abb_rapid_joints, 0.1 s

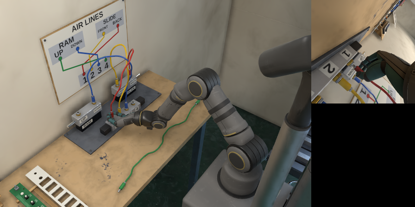R joints 11 46 8 109 -38 -58 -76, 635 48 933, 98 -17 -13, 17 98 -3, 8, tips 13 29 104, 18 50 105, 4 50 105. Torso joints 557. Base. Camera -116 695 1900, 46 -57 -68, -78 -62 0
MoveAbsJ [11.4,45.7,8.5,108.7,-37.7,-58.3,-76.5], vmax, fine, tool0;
g_MoveTo 8.2;
Set_thumb [13.2,29.0,104.3];
Set_index [17.9,49.8,104.9];
Set_middle [4.0,49.8,104.8];
Set_torso [557.4];
Set_base [0.0,0.0,0.0];

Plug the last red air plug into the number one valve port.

MoveAbsJ [11.4,46.4,8.4,108.5,-37.7,-58.6,-76.7], vmax, fine, tool0;
g_MoveTo 0.0;
Set_thumb [15.0,47.9,96.8];
Set_index [17.1,38.5,100.3];
Set_middle [4.1,43.1,101.9];
Set_base [0.0,-0.1,0.0];
